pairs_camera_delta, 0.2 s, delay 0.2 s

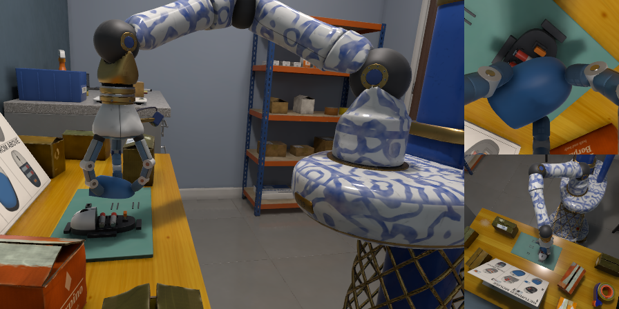R -212 53 622, -6 97 22, 39 23 -89, 57, tips 0 -37 146, 28 16 145, -35 20 146. Base. Camera 312, 6 -97 -23

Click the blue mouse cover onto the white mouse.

position x=+1 y=+11 z=+14 rotation rx=+1.9 ry=-22.9 rz=-5.2 grip=-15 thumb thumb_x=+0 thumb_y=+5 thumb_z=-1 index index_x=-1 index_y=+0 index_z=+0 middle middle_x=+6 middle_y=-6 middle_z=-1 | base forward=+0 left=+0 turn_left=+0.0
